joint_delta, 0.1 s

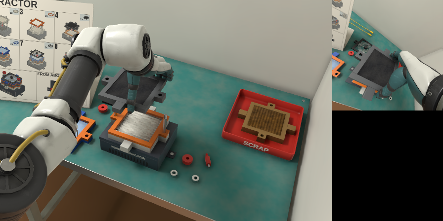R joints -4 60 106 51 -58 17, 447 -465 194, 0 2 -100, 100 0 0, 96, tips 14 -18 120, 22 114 120, 4 113 122, -12 113 118, -28 104 102. Torso joints 451. Base. Camera -126 -735 733, 68 25 -69, 39 -92 6

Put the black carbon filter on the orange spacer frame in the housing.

R521460448497507442500t497524504i499480506m501487503r500492502l500501500 B500500500
